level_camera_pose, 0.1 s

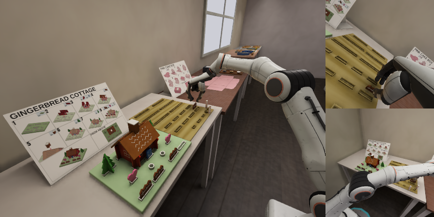R 200 410 926, -4 100 3, -83 -5 56, 22, tips 21 45 177, 33 88 178, 9 88 178, -14 57 94, -30 56 85. Base. Camera 482, -2 46 89, 100 5 0
R550602482496600503417495556022t500500500i500500500m500500500r500500500l500500500 B500500500

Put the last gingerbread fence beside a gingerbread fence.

R550605482495600502417494556022l500500499
